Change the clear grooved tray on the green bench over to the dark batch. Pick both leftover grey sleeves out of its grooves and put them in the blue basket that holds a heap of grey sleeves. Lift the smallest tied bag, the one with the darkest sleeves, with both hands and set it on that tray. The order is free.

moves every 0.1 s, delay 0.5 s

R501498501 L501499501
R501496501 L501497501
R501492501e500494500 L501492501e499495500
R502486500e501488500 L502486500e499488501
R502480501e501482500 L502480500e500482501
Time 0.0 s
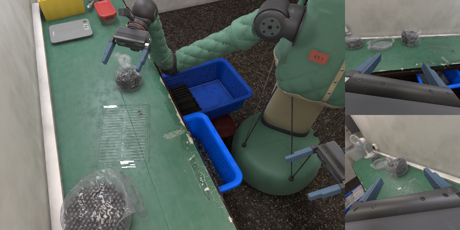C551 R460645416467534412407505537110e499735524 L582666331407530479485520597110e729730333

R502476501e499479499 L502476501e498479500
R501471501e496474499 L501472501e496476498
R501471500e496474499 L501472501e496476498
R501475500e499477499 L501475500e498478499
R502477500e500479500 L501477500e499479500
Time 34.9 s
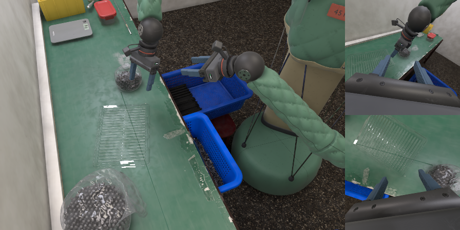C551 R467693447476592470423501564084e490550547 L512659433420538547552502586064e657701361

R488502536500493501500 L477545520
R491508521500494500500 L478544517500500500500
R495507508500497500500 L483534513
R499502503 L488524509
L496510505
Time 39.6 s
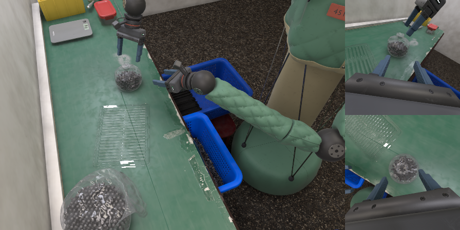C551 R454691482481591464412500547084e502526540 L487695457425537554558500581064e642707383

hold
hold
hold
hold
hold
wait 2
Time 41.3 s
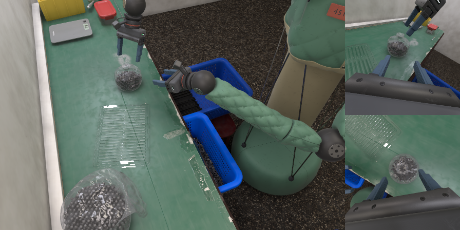C551 R454691482481591464412500547084e502526540 L487695457425537554558500581064e642707383

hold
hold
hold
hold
R500508497
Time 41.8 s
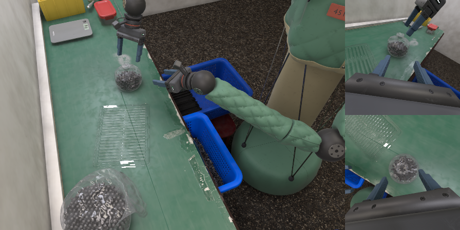C551 R454691482481591464412500547084e502526540 L487695457425537554558500581064e642707383

R498517494
R497522492
R497522491
R498520492
R498516493
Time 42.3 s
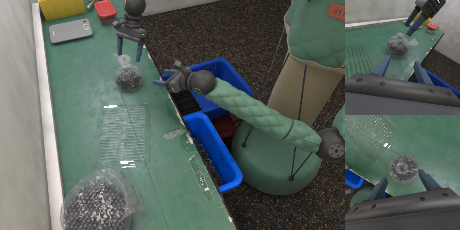C551 R453691482481591464412500547084e502526540 L487695457425537554558500581064e642707383

R499508496
hold
hold
R502498501500500500493
hold
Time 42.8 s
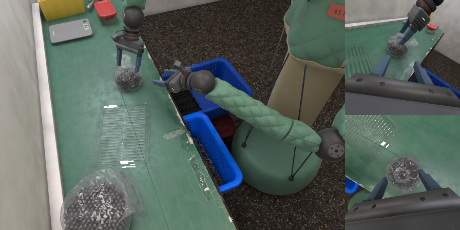C551 R451704477481591464412500547084e495541546 L487695457425538554558500581064e642707383

hold
hold
R502498501500500501493
hold
R502499500500500500493
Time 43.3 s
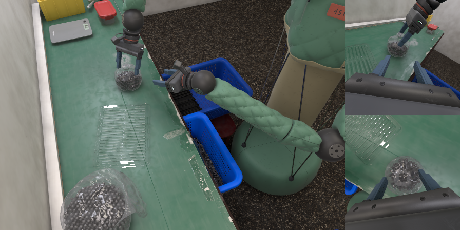C551 R451705477481591464412500547084e494542547 L487695457425537554558500581064e642707383

hold
R501498500500500500493
L501498500
R502498501500500500493
hold
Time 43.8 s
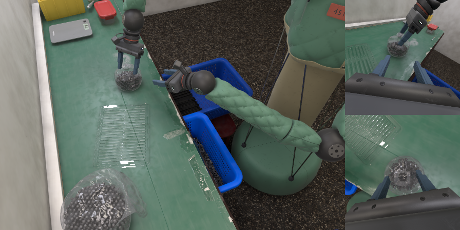C551 R451705477481591464412500547063e494543548 L487695457425538554558500581064e642707383

R502499501500500500493
hold
R501498501500500501493
hold
R502498500500500500493
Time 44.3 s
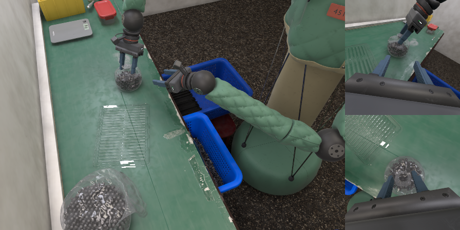C551 R451705476481591464412500547049e494542546 L487695457425537554558500581064e642707383

hold
R502499500500500500493
hold
R502498501500500500493
hold
